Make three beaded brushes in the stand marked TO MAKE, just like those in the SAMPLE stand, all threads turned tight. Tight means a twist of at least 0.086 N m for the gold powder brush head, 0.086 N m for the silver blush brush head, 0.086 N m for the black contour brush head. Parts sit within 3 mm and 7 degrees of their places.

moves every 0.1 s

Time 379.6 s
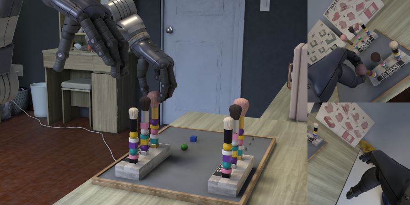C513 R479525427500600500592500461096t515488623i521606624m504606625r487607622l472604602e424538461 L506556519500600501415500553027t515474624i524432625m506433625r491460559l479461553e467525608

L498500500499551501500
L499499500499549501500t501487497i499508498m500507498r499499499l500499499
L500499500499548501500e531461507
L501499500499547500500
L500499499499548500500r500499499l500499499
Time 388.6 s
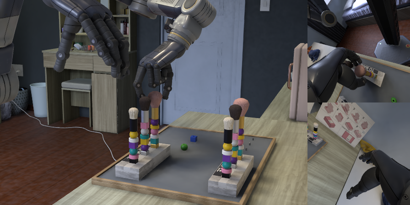C513 R479525427500600500592500461096t515488623i521606624m504606625r487607622l472604602e424538461 L506556519500600500590500544042t514482624i524424626m506425625r490459562l479461556e500498596

Lr500500502l500499503
Lr500500502
Lr500500502l500500503
Lr500500502
Lr500500502
Lr500500502
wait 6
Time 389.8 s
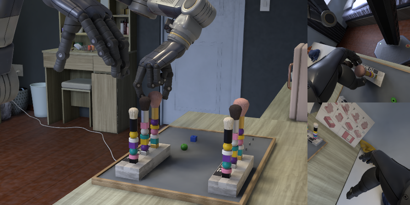C513 R479525427500600500592500461096t515488623i521606624m504606625r487607622l472604602e424538461 L506556519500600500590500544042t514482624i524425626m506425625r490460566l478461559e500498596

L499489500
L499479500
L497474501500496500500
L495474503500492500500e499489512
L493475505500487500500
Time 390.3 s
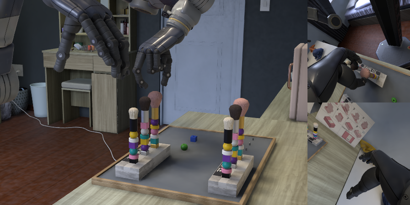C513 R479525427500600500592500461096t515488623i521606624m504606625r487607622l472604602e424538461 L505546519500600500587500549042t514482624i524425626m506425625r490460566l478461559e500494599

L489479507500484500500
L486482509500483500500
L485484510500483500500
L484485510500482500500e483497526
L483487511500482500500e482496525
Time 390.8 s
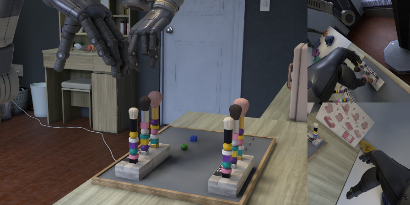C513 R479525427500600500592500461096t515488623i521606624m504606625r487607622l472604602e424538461 L499536524500600500567500574042t514482624i524425626m506425625r490460566l478461559e492493612

L482489512500483500500e480498524
L482491512500483500500e478499524
L484496511500486500500
L486502509500490500500
L492503505500494500500
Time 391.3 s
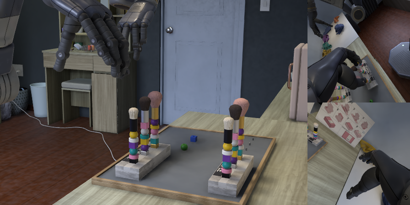C513 R479525427500600500592500461096t515488623i521606624m504606625r487607622l472604602e425538460 L490533530500600500544500590042t514482624i524425626m506425625r490460566l478461559e481493624

hold
hold
hold
hold
L498499500
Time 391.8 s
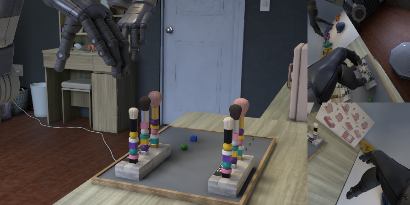C513 R480525427500600500592500461096t515488623i521606624m504606625r487607622l472604602e425538460 L490533530500600500542500591042t514482624i524425626m506425625r490460566l478461559e480493625

hold
hold
hold
hold
hold
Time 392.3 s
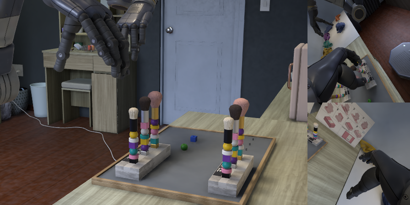C513 R479525427500600500592500461096t515488623i521606624m504606625r487607622l472604602e424538460 L490533530500600500542500591042t514482624i524425626m506425625r490460566l478461559e480493625

hold
hold
hold
hold
hold
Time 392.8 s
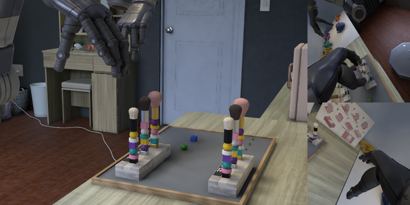C513 R479525427500600500592500461096t515488623i521606624m504606625r487607622l472604602e424538460 L490533530500600500542500591042t514482624i524425626m506425625r490460566l478461559e480493625

done
